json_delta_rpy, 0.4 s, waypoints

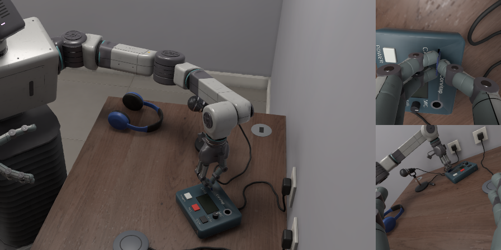R 541 -66 239, 45 89 -7, 80 -44 -40, 126, tips 0 -75 146, 12 74 147, -12 74 147. L 769 376 74, -1 -5 -100, 17 98 -5, 0, tips 0 6 144, 12 -7 146, -12 -7 146. Camera 1549 -310 1088, -63 48 -61, 59 81 3

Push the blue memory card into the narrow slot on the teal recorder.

{"right": {"position": {"x": 0.1, "y": 0.0, "z": -0.1}}, "left": {"position": {"x": -1.0, "y": -3.2, "z": -0.8}, "thumb": {"thumb_x": 0.0, "thumb_y": -21.8, "thumb_z": -13.0}, "index": {"index_x": 0.0, "index_y": 18.2, "index_z": -9.3}, "middle": {"middle_x": 0.0, "middle_y": 19.7, "middle_z": -10.0}}}
